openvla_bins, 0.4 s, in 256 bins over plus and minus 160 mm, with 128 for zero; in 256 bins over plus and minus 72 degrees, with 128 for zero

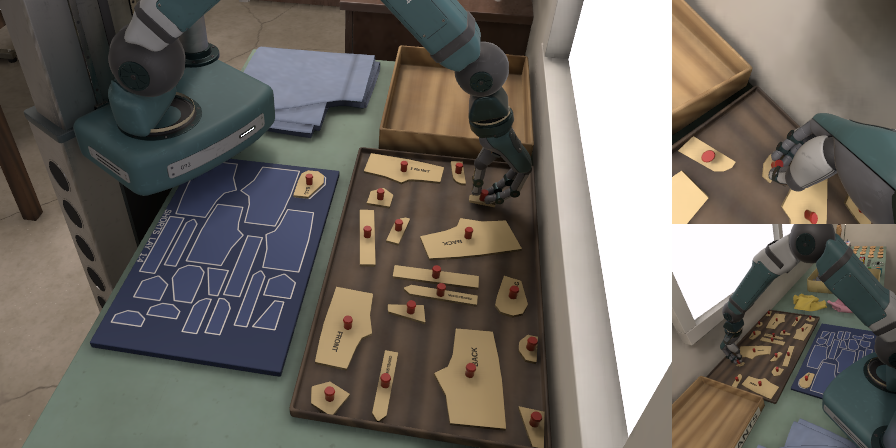R 251 -55 1104, -32 66 68, 93 35 10, 8, tips 15 34 124, 24 57 126, 6 57 126. Base. Camera 738, 0 -74 -67

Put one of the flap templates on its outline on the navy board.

101 120 103 126 124 124 11 128 128 128 128 128 128 128 128 128 128 128 128
